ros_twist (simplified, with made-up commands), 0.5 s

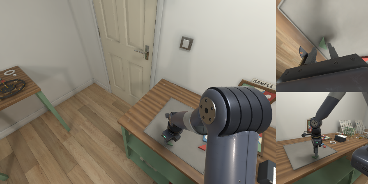R 375 275 51, 1 0 -100, 94 -33 1, 40. Base. Camera 3 207 771, 55 46 -70, 65 -76 0

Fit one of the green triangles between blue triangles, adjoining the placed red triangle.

twist: {linear: {x: 0.002, y: -0.003, z: -0.043}, angular: {x: 0.01, y: 0.01, z: 0.00}}
gripper: {position: 0.040}
cmd_vel: {linear: {x: 0.000, y: 0.000}, angular: {z: 0.000}}
